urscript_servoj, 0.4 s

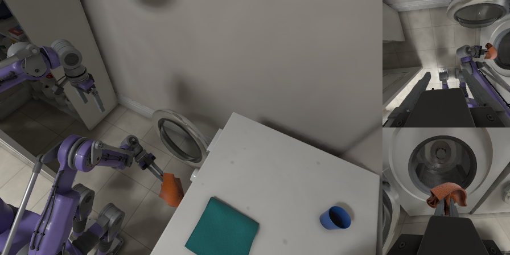R joints -13 49 144 -59 102 112, 413 -262 505, -13 -87 -48, -99 14 1, 9. L joints -17 3 73 -4 77 18, 427 52 863, 0 0 -100, 0 -100 0, 80. Torso joints 66. Camera 123 -547 1527, 51 26 -82, 49 -87 3
servoj([-0.2240, 0.8565, 2.5122, -1.0383, 1.7774, 1.9518]) # right
rq_move(225) # right
servoj([-0.2992, 0.0575, 1.2810, -0.0689, 1.3485, 0.3061]) # left
rq_move(0) # left
set_torso([0.066])

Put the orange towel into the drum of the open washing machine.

servoj([-0.2279, 0.8122, 2.5020, -1.0388, 1.7795, 1.9636]) # right
rq_move(237) # right
servoj([-0.3092, 0.0272, 1.2447, -0.0745, 1.3402, 0.3173]) # left
set_torso([0.028])
